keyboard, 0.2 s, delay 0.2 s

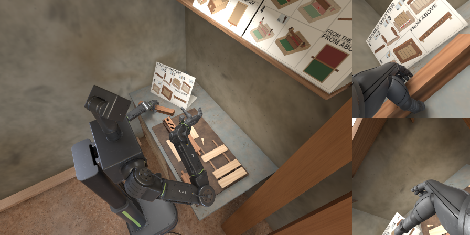R 39 769 669, -15 7 99, 96 26 13, 81, tips 13 -10 103, 18 89 104, 3 90 105, -11 90 102, -24 88 86. L -247 1243 1112, 7 97 22, -36 23 -90, 63, tips 13 -2 104, 18 -77 105, 3 -77 105, -10 -78 102, -23 -79 90. Base. Camera 1278, -4 78 62, 100 5 0

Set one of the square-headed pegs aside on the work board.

L> a1 r9 s1 x1
